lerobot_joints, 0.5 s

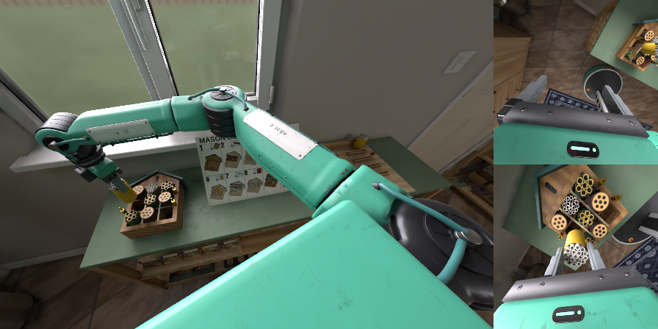R joints 93 -9 -95 65 -85 87 -49, 590 183 215, -1 -1 -100, -84 -54 1, 44. L joints -12 119 22 98 119 -94 17, 492 508 442, 0 0 -100, 0 -100 0, 110. Torso joints 647. Base. Head -28 48. Camera 125 -33 656, 59 -32 -74, -48 -88 0
{"right_j1.pos": 93.1, "right_j2.pos": -9.0, "right_j3.pos": -94.7, "right_j4.pos": 64.5, "right_j5.pos": -85.0, "right_j6.pos": 86.8, "right_j7.pos": -49.2, "right_grip.pos": 40, "left_j1.pos": -12.1, "left_j2.pos": 118.8, "left_j3.pos": 22.5, "left_j4.pos": 97.5, "left_j5.pos": 118.9, "left_j6.pos": -94.0, "left_j7.pos": 17.4, "left_grip.pos": 100, "t1.pos": 646.7, "forward.pos": 0.0, "left.pos": 0.0, "turn_left.pos": 0.0, "pan.pos": -28.5, "tilt.pos": 47.8}

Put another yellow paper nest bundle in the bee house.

{"right_j1.pos": 89.4, "right_j2.pos": -10.0, "right_j3.pos": -97.2, "right_j4.pos": 62.9, "right_j5.pos": -87.6, "right_j6.pos": 83.2, "right_j7.pos": -49.7, "right_grip.pos": 36, "left_j1.pos": -12.0, "left_j2.pos": 118.7, "left_j3.pos": 22.5, "left_j4.pos": 97.6, "left_j5.pos": 118.9, "left_j6.pos": -94.0, "left_j7.pos": 17.4, "left_grip.pos": 100, "t1.pos": 646.8, "forward.pos": 0.0, "left.pos": 0.2, "turn_left.pos": 0.0, "pan.pos": -28.4, "tilt.pos": 47.8}
